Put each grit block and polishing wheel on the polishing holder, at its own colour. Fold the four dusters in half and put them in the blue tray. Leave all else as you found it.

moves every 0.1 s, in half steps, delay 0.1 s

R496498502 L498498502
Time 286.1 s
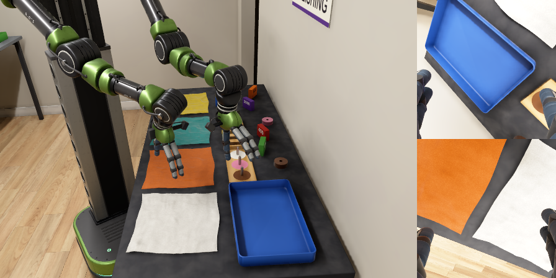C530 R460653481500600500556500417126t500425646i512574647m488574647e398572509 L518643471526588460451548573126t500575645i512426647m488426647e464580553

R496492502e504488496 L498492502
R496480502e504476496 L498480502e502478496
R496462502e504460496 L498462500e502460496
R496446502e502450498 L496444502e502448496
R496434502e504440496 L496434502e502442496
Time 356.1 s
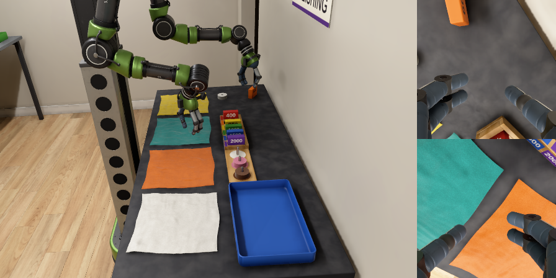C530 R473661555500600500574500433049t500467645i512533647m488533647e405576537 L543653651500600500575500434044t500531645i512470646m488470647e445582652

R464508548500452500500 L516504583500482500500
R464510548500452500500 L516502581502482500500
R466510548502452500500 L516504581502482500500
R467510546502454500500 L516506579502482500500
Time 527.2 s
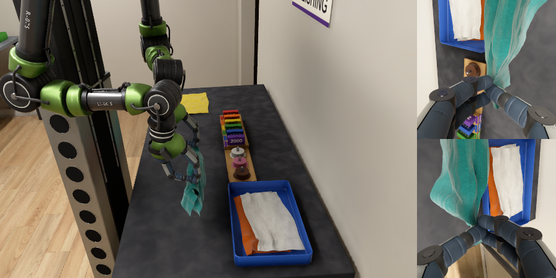C530 R485634431551586503586449505000t500491643i512499646m488501645e387573446 L483634477551586503414551496000t500508645i512499646m488499646e447582559

B503490500
hold
hold
hold
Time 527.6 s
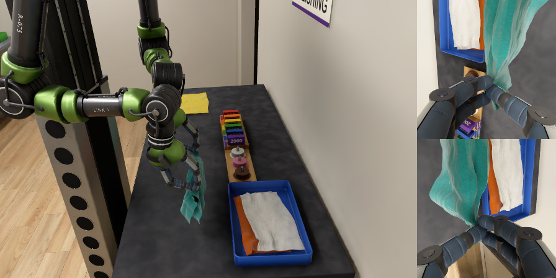C530 R485634428551586503586449505000t500491643i512499646m488501645e387573443 L483634474551586503414551496000t500508645i512499646m488499646e448582557

hold
hold
hold
hold
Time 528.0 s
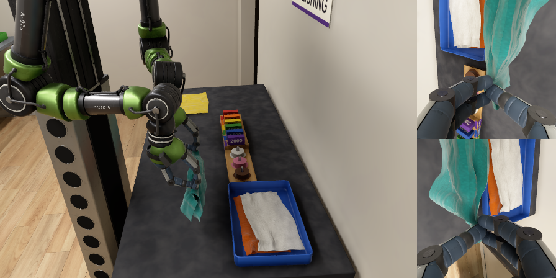C530 R485634429551586503586449505000t500491643i512499646m488501645e387573444 L483634474551586503414551496000t500508645i512499646m488499646e448582556

hold
hold
hold
hold
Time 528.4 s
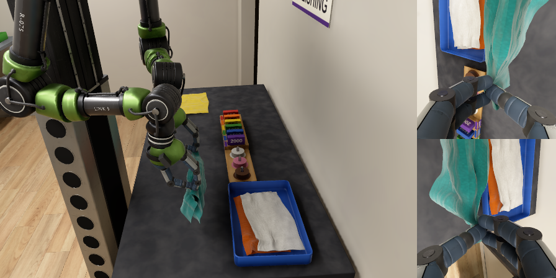C530 R485634428551586503586449505000t500491643i512499646m488501645e387573444 L483634474551586503414551496000t500508645i512499646m488499646e448582556

hold
R514498497 L514498497
R531498494 L531498494
R551496490 L551496490
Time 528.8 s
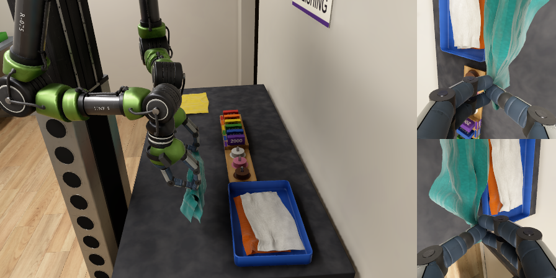C530 R486634428551586503586449505000t500491643i512499646m488501645e388573444 L483634474551586503414551496000t500508645i512499646m488499646e448582556

R567496487 L567496489
R575496483 L577496486
R579496484 L581496486
R579496484 L581496486
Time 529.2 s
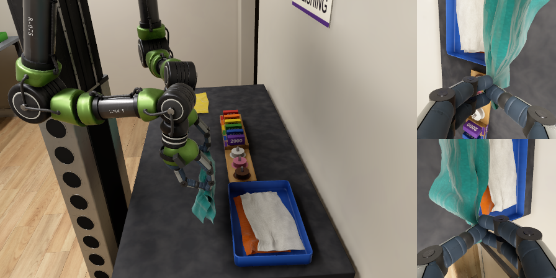C530 R497634426551586503586449505000t500491643i512499646m488501645e401578441 L495634472551586503414551496000t500508645i512499646m488499646e449583549

R579496486 L579496488
R579496486 L579496488
R579496488 L579498490500500500500
R581498488 L581498490
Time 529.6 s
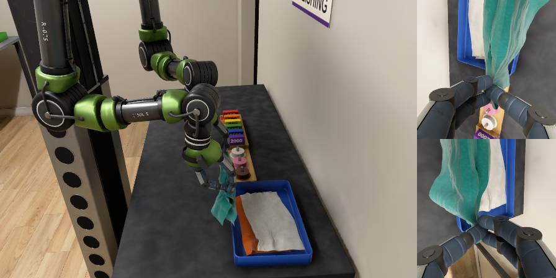C530 R511633423551586503586449505000t500491643i512499646m488501645e414582439 L508633469551586503414551496000t500508645i512499646m488499646e452583542

R581498490500500502500 L581498492
R581500490 L581500492500500502500
R581500492500502502500 L579500494
R579502492500502502500 L579502494500500502500
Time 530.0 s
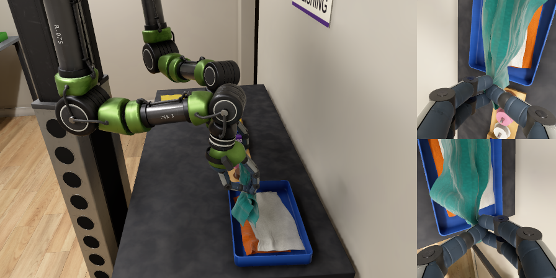C530 R525633421550586503586450505000t500491643i512499646m488501645e429583436 L522633467550587503414550496000t500508645i512499646m488499646e459582534

R579502494500500504500 L579504496500500502500
R579504494 L580506498
R579508496500500504500 L578508498500500504500
R570512497 L570512499
